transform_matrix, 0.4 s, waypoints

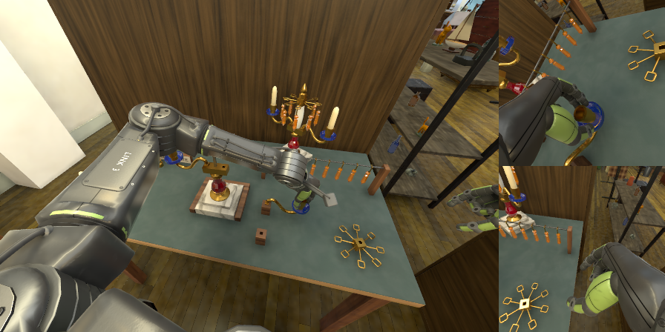R 519 -303 201, 0 50 -87, 100 0 0, 34, tips 15 13 124, 16 80 126, 6 43 74, -10 40 66, -21 39 59. L 504 32 86, -2 6 -100, -91 42 4, 31, tips 15 -24 124, 24 -70 125, 6 -71 126, -10 -40 59, -22 -40 54. Base. Head 24 42. Camera 99 33 573, 68 30 -67, 41 -91 0
right matrix: 0.004 1.000 0.002 0.519 0.866 -0.005 0.500 -0.303 0.500 0.000 -0.866 0.201; gripper: 0.034; thumb: 0.015 0.013 0.124; index: 0.016 0.080 0.126; middle: 0.006 0.043 0.074; ring: -0.010 0.040 0.066; little: -0.021 0.039 0.059
left matrix: -0.422 -0.907 -0.019 0.504 -0.905 0.420 0.065 0.032 -0.051 0.044 -0.998 0.086; gripper: 0.031; thumb: 0.015 -0.024 0.124; index: 0.024 -0.070 0.125; middle: 0.006 -0.071 0.126; ring: -0.010 -0.040 0.059; little: -0.022 -0.040 0.054
base: 0.000 0.000 0.000
head: 0.418 0.731

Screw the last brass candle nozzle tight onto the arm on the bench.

right matrix: 0.004 1.000 0.002 0.519 0.866 -0.005 0.500 -0.303 0.500 -0.001 -0.866 0.201; ring: -0.010 0.041 0.066
left matrix: 0.425 -0.905 -0.013 0.507 -0.903 -0.425 0.064 0.029 -0.064 -0.015 -0.998 0.086; gripper: 0.032; index: 0.024 -0.069 0.125; middle: 0.006 -0.071 0.125; ring: -0.010 -0.040 0.064; little: -0.021 -0.039 0.058
